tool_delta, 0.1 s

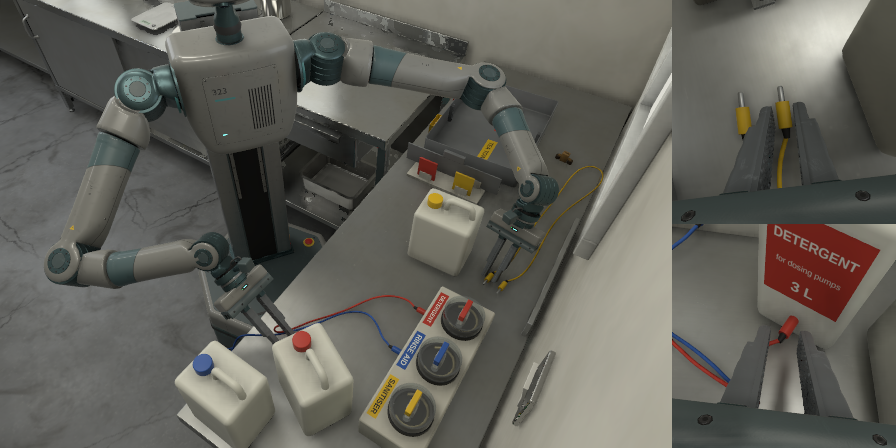R -123 1007 533, 60 65 -47, -60 -1 -80, 28. L 407 1062 748, -29 91 -31, -74 0 68, 19. Base. Camera 1899, 0 75 66, 100 0 0

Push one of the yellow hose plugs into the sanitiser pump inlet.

R500500500500500500500 L500500500500500500481 B500500500
